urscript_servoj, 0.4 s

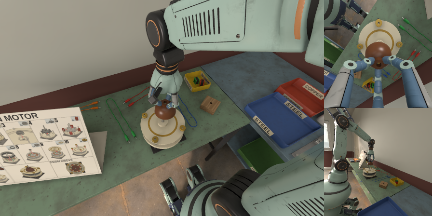R joints -8 -13 118 -2 63 -3, 313 40 231, 0 0 -100, 98 19 0, 21, tips 0 -17 146, 18 10 146, -16 9 146. Torso joints 163. Base. Head -25 55. Camera 46 180 623, 52 -24 -82, -42 -91 0
servoj([-0.1353, -0.2190, 2.0671, -0.0316, 1.1037, -0.0466])
rq_move(218)
set_thumb([0.000, -0.017, 0.146])
set_index([0.018, 0.010, 0.146])
set_middle([-0.016, 0.009, 0.146])
set_torso([0.163])
set_base([0.000, 0.000, 0.0000])
set_head([-0.4367, 0.9589])

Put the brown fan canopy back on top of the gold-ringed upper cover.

servoj([-0.1556, -0.1750, 2.1374, -0.0300, 0.9848, -0.0768])
rq_move(244)
set_thumb([0.000, -0.004, 0.140])
set_index([0.001, 0.000, 0.137])
set_middle([0.000, -0.001, 0.137])
set_head([-0.4393, 0.9576])
